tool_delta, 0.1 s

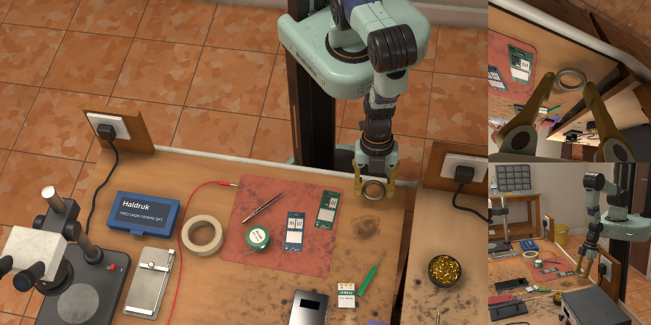R 143 1353 732, -2 95 -32, 100 -1 -10, 50. Camera 1403, -9 85 51, 99 10 0

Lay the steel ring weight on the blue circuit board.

R476468491503501512494
